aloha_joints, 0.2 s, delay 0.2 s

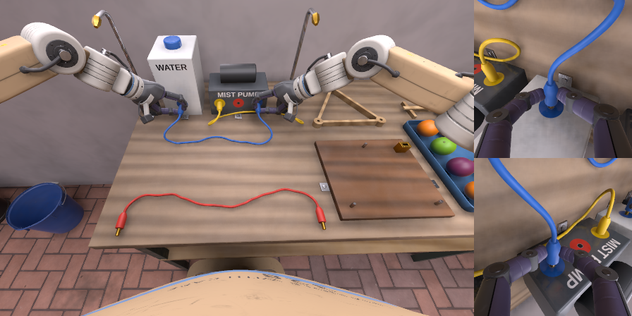R joints 80 27 -77 71 -51 2 46, 578 -93 914, 37 60 -71, -1 76 65, 11, tips 0 -14 145, 0 14 146. L joints 88 33 -86 74 -54 2 47, 580 165 914, 39 -46 -80, 0 87 -50, 11, tips 0 12 146, 0 -16 146. Torso joints 461. Base. Head -2 54. Camera 97 -3 1320, 58 -2 -82, -4 -100 0
[1.530, 0.568, -1.492, 1.290, -0.947, 0.030, 0.814, 0.09, 0.000, 0.012, 0.146, 0.000, -0.016, 0.146, 1.400, 0.475, -1.343, 1.243, -0.885, 0.028, 0.811, 0.09, 0.000, -0.014, 0.145, 0.000, 0.014, 0.146, 0.461, 0.000, 0.000, 0.000, -0.037, 0.950]

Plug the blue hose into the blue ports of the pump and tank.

[1.542, 0.486, -1.519, 1.106, -0.933, 0.097, 0.742, 0.00, 0.000, -0.020, 0.125, 0.000, 0.030, 0.112, 1.429, 0.395, -1.373, 1.051, -0.876, 0.107, 0.740, 0.00, 0.000, 0.016, 0.127, 0.000, -0.029, 0.115, 0.461, 0.000, 0.000, 0.000, -0.036, 0.950]
